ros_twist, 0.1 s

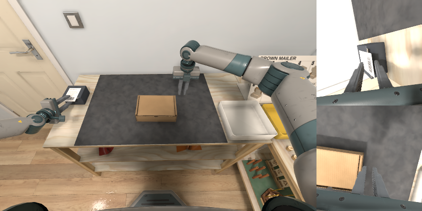R 683 -150 138, 0 0 -100, -3 -100 0, 18. L 684 536 82, 91 -3 -42, -42 2 -91, 32. Base. Head -1 52. Camera 131 0 718, 62 -1 -79, -2 -100 0

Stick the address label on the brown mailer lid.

right_twist: {linear: {x: 0.000, y: 0.000, z: 0.000}, angular: {x: 0.00, y: 0.00, z: 0.00}}
right_gripper: {position: 0.018}
left_twist: {linear: {x: 0.000, y: 0.000, z: 0.000}, angular: {x: 0.00, y: 0.00, z: 0.00}}
left_gripper: {position: 0.001}
cmd_vel: {linear: {x: 0.000, y: 0.000}, angular: {z: 0.00}}
head: {pan: 0.00, tilt: 0.00}
